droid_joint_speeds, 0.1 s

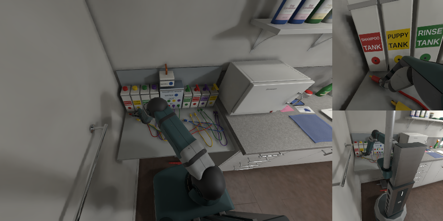R joints -26 68 85 -33 60, 692 343 862, 26 70 -66, 95 -32 3, 0, tips 18 37 125, 17 53 126, 6 44 70. Torso joints 712. Base. Head -10 49. Camera 16 159 1661, 64 -11 -76, -17 -99 0

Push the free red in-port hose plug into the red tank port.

[0.00, -0.02, 0.01, 0.00, 0.00, 1.00, 0.000, 0.000, 0.000, 0.000, 0.000, 0.000, 0.000, 0.000, 0.000, 0.000, 0.000, 0.000, 0.00, 0.00, 0.00]
